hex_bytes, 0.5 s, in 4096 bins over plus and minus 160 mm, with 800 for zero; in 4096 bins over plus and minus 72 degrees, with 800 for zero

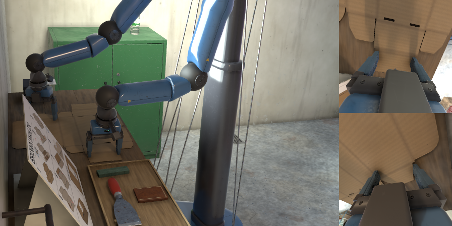R -473 692 1647, 5 100 4, -100 5 6, 94. L -185 691 1365, -8 97 22, 95 0 32, 90. Base. Camera 708, 2 37 93, 100 -6 0

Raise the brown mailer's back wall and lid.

7967B86877D96A272D0008008008008008008000AE800800800
